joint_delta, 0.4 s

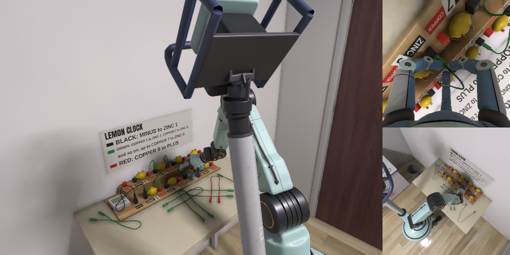R joints 22 25 115 107 39 -141, 561 -89 68, 72 32 -62, 56 25 79, 15, tips 0 -16 133, 13 7 133, -14 8 133. Torso joints 195. Base. Camera -300 563 697, 72 -60 -34, -65 -76 -4

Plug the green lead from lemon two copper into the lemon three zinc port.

R500500500500500500491t500497500i492495500m508495500
